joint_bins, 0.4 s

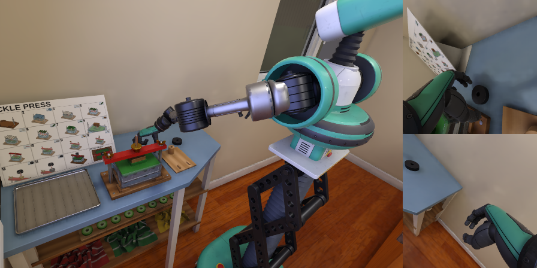R joints 81 65 -112 116 -145 43 -113, 446 -217 154, -1 0 -100, 98 18 0, 18, tips 15 30 125, 24 63 125, 6 63 126, -10 40 66, -21 39 60. L joints 58 42 -88 68 31 -67 84, 539 368 55, -14 17 -98, -76 -64 0, 70, tips 15 -4 124, 24 -89 126, 6 -89 125, -10 -40 66, -22 -40 59. Torso joints 423. Base. Camera -253 808 718, 60 -61 -52, -63 -76 15

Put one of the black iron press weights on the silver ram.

128 128 128 128 128 128 128 47 128 128 128 128 128 128 128 128 128 128 128 128 128 128 128 121 112 129 97 126 145 125 192 128 128 128 128 128 128 128 128 128 128 128 128 128 128 128 128 128 128 128
